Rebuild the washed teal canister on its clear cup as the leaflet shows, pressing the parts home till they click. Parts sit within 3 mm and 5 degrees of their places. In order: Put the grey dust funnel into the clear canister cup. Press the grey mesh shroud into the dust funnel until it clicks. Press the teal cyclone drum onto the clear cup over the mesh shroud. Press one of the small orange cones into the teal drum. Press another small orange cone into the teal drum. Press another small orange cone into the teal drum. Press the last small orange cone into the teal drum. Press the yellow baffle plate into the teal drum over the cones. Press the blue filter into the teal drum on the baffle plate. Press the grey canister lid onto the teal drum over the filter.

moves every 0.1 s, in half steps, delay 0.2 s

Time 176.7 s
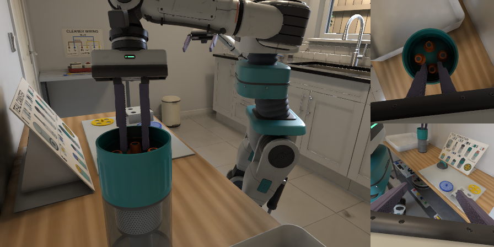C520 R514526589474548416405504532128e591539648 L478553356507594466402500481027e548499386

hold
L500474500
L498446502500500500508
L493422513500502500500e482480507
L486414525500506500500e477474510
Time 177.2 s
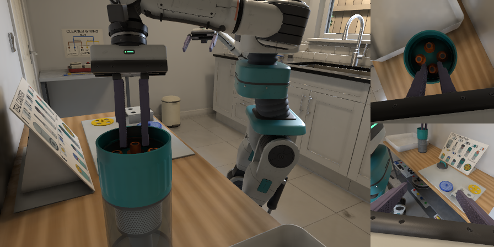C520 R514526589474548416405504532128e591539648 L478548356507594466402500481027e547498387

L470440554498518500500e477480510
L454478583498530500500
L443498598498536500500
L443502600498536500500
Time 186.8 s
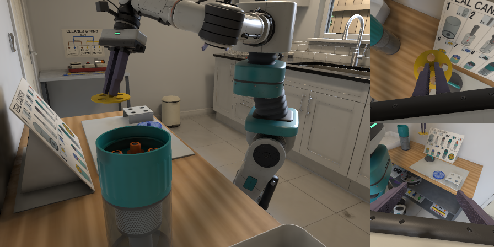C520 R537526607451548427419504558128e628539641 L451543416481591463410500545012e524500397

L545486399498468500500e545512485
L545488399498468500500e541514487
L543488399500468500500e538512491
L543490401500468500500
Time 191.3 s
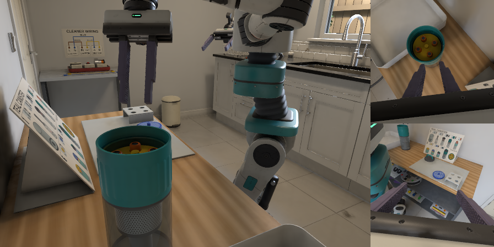C520 R537526607451548427419504558128e628539641 L476535376496590457401501511037e552487392

L486514613504536498500
L486520611504538498500
L486522611504538498500
L488526611502536498500
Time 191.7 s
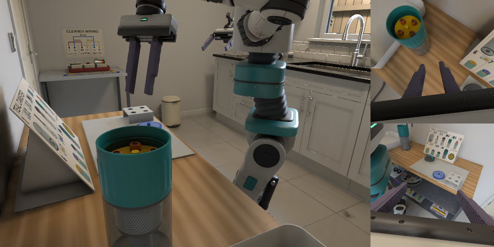C520 R537526607451548428419504558128e628539641 L473538403485591462409502542037e547487392

L487532609502536498500
L487534607504538498500
L487538605504538498500
L489540605502536498500
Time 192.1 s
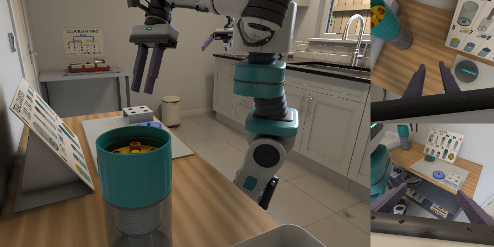C520 R537526607451548428419504558128e628539641 L470544427476592468424503565037e536492393

L489542605502536498500
L489542605502536498500
L489540605502538498500
L489540605504538498500e431540543
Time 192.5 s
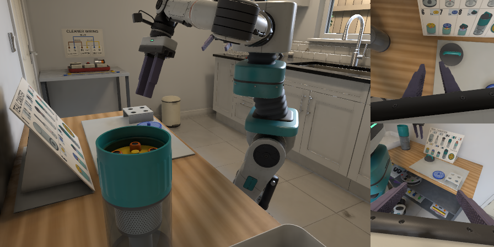C520 R537526607451548428419504558128e628539641 L468552447471592475442504581037e520501399

L489542603504536498500e437536544
L489540603502536500500
L489542605502536500500
L489542605502538500500
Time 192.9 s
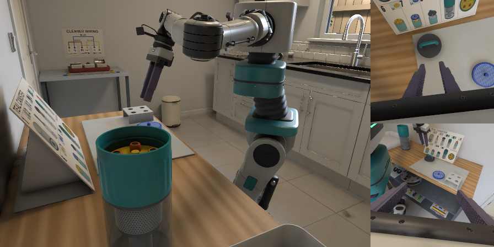C520 R537526607451548428419504558128e628539641 L465562472466593486470503595037e504510409

L491542605502538498500
L493540605502536498500
L491540605504536500500
L491540605504536500500
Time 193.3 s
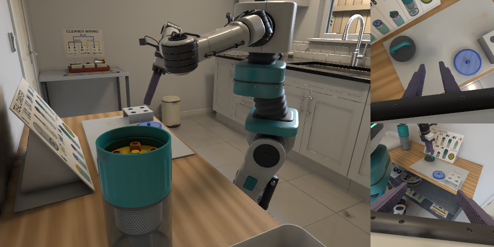C520 R537526607451548428419504558128e628539641 L463570492465594495494503600037e493520424

L493544601502538500500e474524562
L494558583502538500500
L496572560502534498500
L500570530504528498500
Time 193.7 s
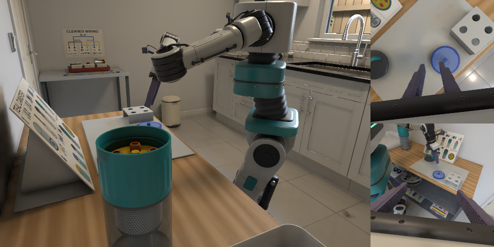C520 R537526607451548428419504558128e628539641 L461579515466594506522502598037e488526437

L499554510504520500500
L498530498502510502500
L500510498
hold
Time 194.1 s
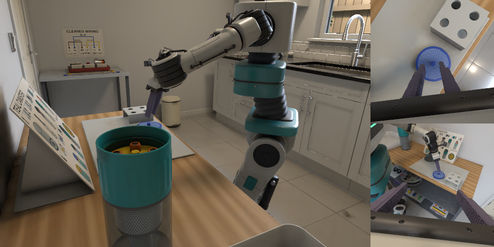C520 R537526607451548428419504558128e628539641 L461593521469594513539501592037e490531437

hold
hold
hold
L496510502
L492522503
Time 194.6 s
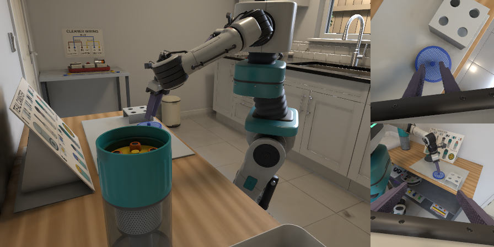C520 R537526607451548427419504558128e628539641 L461593520468594513540501592037e490531437

L490530505
L488534505
L490530507
L492522505
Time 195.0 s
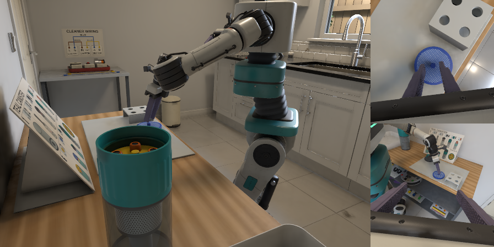C520 R537526607451548427419504558128e628539641 L459598521469594513540501592037e490533438

L496512502
hold
hold
L500500500500500500464
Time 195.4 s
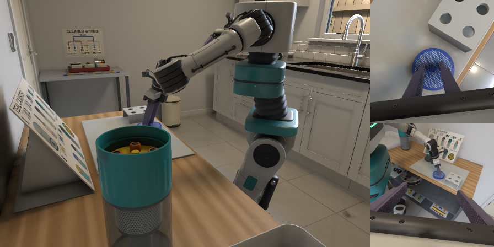C520 R537526607451548427419504558128e628539641 L458602522468594513540501592037e490534439

L500500498
hold
hold
hold
L500500500
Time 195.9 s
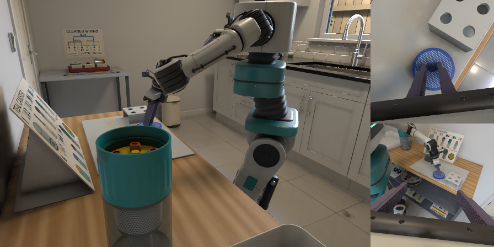C520 R537526607451548427419504558128e628539641 L458602522468594513540501592015e490534439

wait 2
L500476500
L500448500
L502420494
L501402486
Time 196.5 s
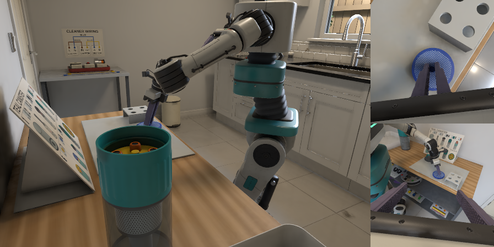C520 R537526607451548427419504558128e628539641 L458599522468594513540501592014e490532439

L504398470500496498500e492452472
L507404451500492498500e499448462
L509416431500486500500
L510426417498480500500
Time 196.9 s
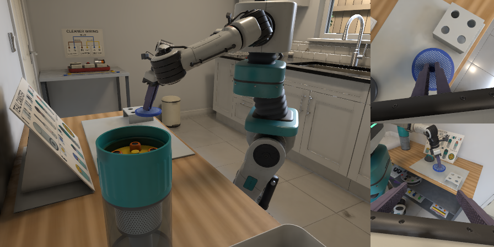C520 R537526607451548427419505558128e628539641 L459576515468594513537500593014e488522433

L512440407498476498500
L511450401500476498500
L511456397500476500500
L513458395498476500500
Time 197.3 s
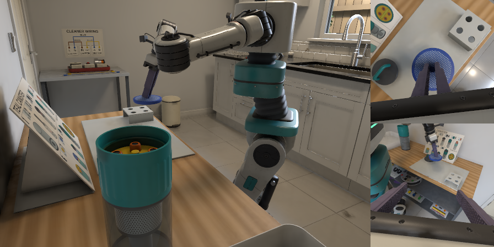C520 R537526607451548427419504558128e628539641 L461562496467594508522500598014e496514418

L513460395498476498500
L513462395500476498500
L515466395500476500500
L515468393498476500500
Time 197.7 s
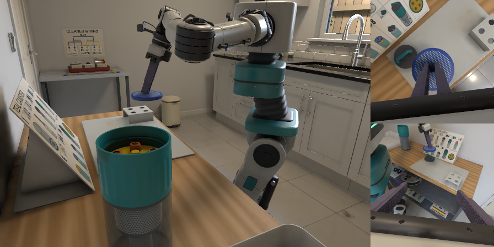C520 R537526607451548427419504558128e628539641 L464553473466594502504500600014e512504403

L515470393498478498500
L515470393500478500500
L515472393500476500500e603468475
L515476391498476500500
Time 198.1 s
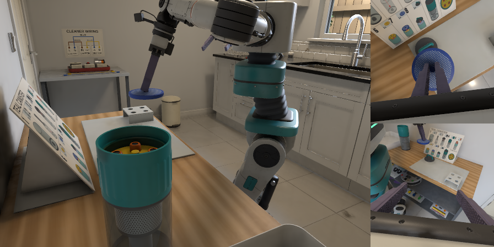C520 R537526607451548427419505558128e628539641 L468546450466594496487500599014e535493393

L515478391498476500500
L515480391500476500500
L517480391500478500500
L517484391498478500500e557492506
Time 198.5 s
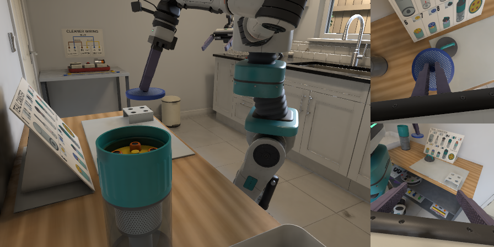C520 R537526607451548427419504558128e628539641 L471541426467594490469500595014e555488391

L514486389498476500500e548500505
L514488389498476498500
L516488389498476500500
L516490389498476500500
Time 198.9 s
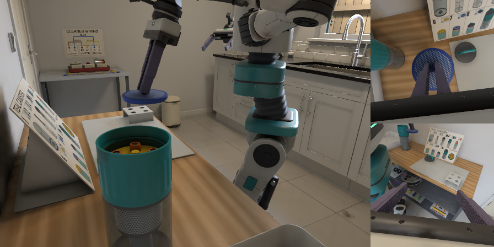C520 R537526607451548427419504558128e628539641 L475538402470594484454500589014e566487393

L516492389498478500500
L517494391498478500500e508502501
L517496391498476500500
L515496395498478500500
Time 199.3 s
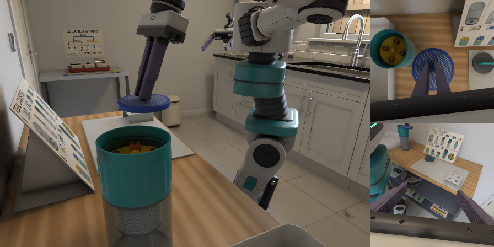C520 R537526607451548427419504558128e628539641 L478536378473594479439500579014e570486393

L512498417498482500500
L508500443498488500500
L502500472498494500500
L499500490
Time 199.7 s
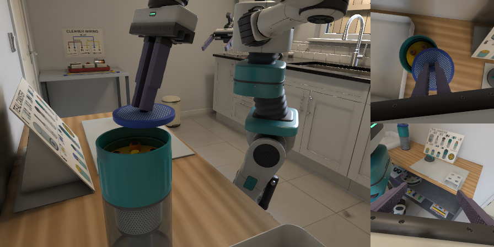C520 R537526607451548427419504558128e628539641 L481536361476594476430500571014e569486393

hold
hold
L495502478
L487504459
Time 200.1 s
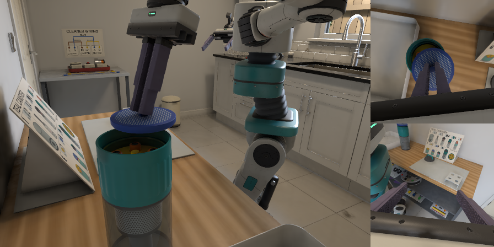C520 R537526607451548427419504558128e628539641 L481536358476594475428501570014e569486393

L487514455
L490524465
L495532480e494516496
L498538494
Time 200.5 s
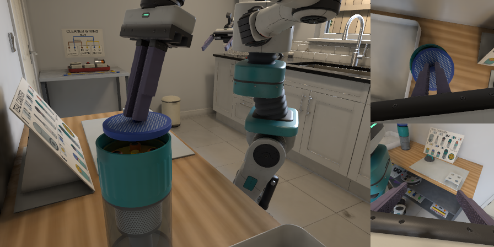C520 R537526607451548427419504558128e628539641 L479539350477594476429501570014e564486392

L498542500
L500538500
L502528502
hold
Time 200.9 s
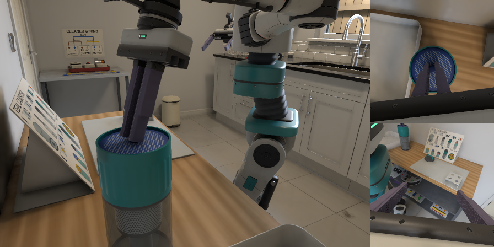C520 R537526607451548427419504558128e628539641 L479545349476594474428501570014e565489392

L500528502
L500528502504500496500
L500526502504500496512
L500514502
L500502502
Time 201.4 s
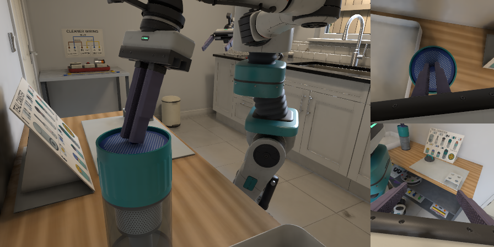C520 R538526607451548427419504558128e628539641 L479545349475593474428500570014e565489392

L500500502
hold
hold
hold
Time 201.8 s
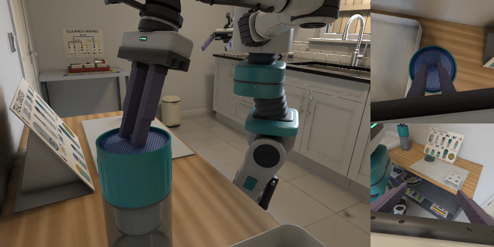C520 R537526607451548428419504558128e628539641 L479545349476594475428501570026e565488392

hold
hold
L498476504
L497456512500502500518
L488460537498514498500
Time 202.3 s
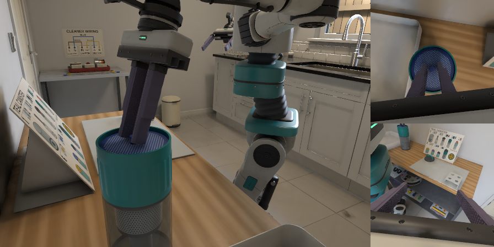C520 R537526607451548427419504558128e628539641 L479544349476594475428501570026e564488392

L480476561494528498500e504502500
L473492574494536498500
L473500576494536498500
L473504578494536496500
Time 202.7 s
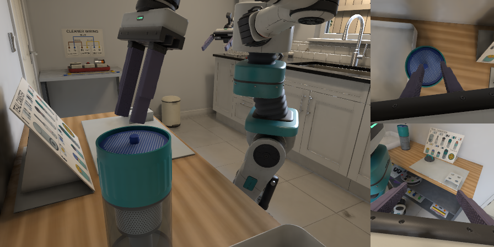C520 R537526607451548427419504558128e628539641 L475537361473593476442504581044e565487392

L473506578494538496500
L473508578494538498500
L475510578494536498500
L475512578494536498500e484508497
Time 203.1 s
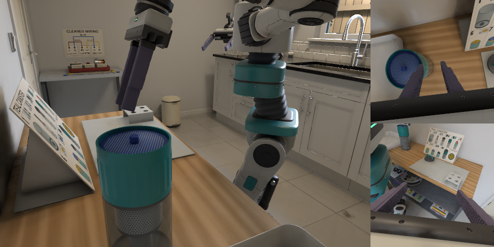C520 R537526607451548427419504558128e628539641 L469538378469593479467510594044e564487392

L473516578494536496500e478512496
L473518576494536496500
L475520574494536498500
L477524576496538498500
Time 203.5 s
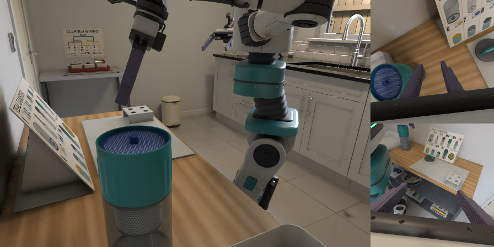C520 R537526607451548427419504558128e628539641 L463541394466592483493516599044e559488392

L477528574496538496500
L477532572494536496500
L477534572494536498500
L479540570494536498500
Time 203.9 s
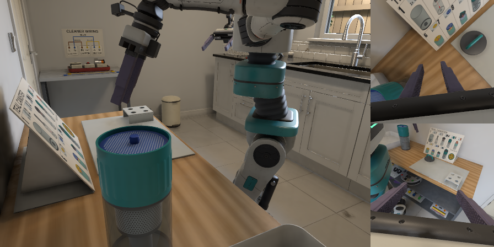C520 R537526607451548428419504558128e628539641 L458546408464592488518519596044e552489391

L480544565494536498500
L480548561494538498500
L482552559494538498500
L482554557494536498500
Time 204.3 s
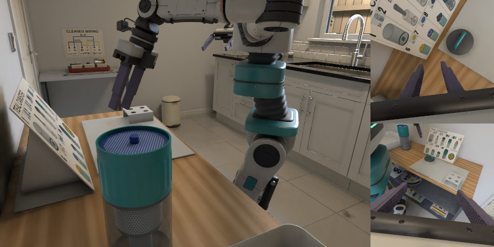C520 R537526607451548428419504558128e628539641 L454555423463593493543524587044e544491392

L484556557494536496500
L482554557494536498500
L484556557494536498500
L486558553494536498500
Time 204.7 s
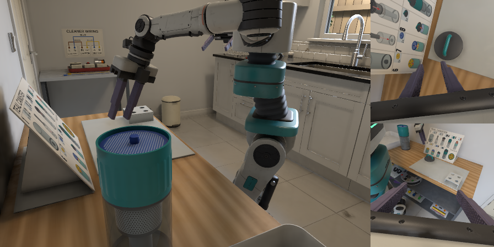C520 R537526607451548428419504558128e628539641 L450567436464593499566527570044e533495393

L487558545494534498500
L490550531494528498500
L495536518496520498500
L499520508498510500500
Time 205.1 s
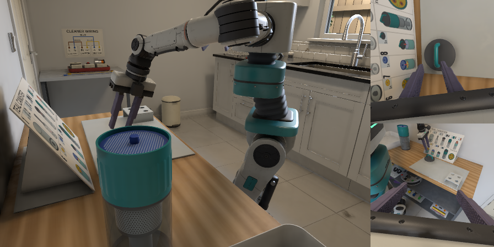C520 R537526607451548428419504558128e628539641 L446581447466594504584529547044e524500396

hold
hold
hold
L494516502
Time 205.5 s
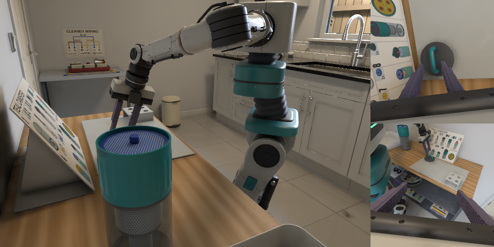C520 R537526607451548427419504558128e628539641 L446584448466594504586529543044e523501397

L488534503
L484546503
L482548503
L484544501
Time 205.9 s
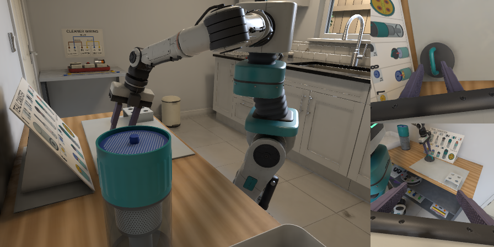C520 R537526607451548427419504558128e628539641 L444590449466594505586529543044e520503398

L488534503
L492518503
L498506500
hold
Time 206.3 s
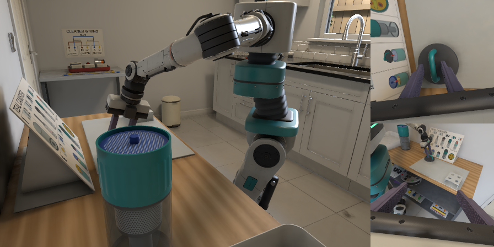C520 R537526607451548427419504558128e628539641 L441597449466594504586529543044e517506400

L500500498500502500460
L500500500500502500460
L500500500500500500460
hold
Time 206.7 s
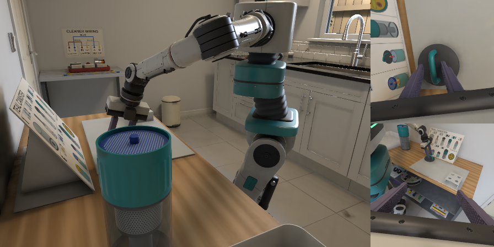C520 R537526607451548427419504558128e628539641 L441597449466594505586529542044e517506400

L500500500500500500468
hold
hold
hold
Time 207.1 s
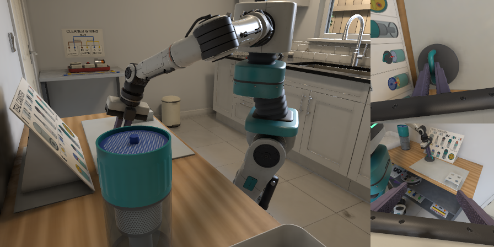C520 R537526607451548427419504558128e628539641 L441597449466594505586529542013e517506400

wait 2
L500476500
L500448500
L500420498
L502402496
L505394490
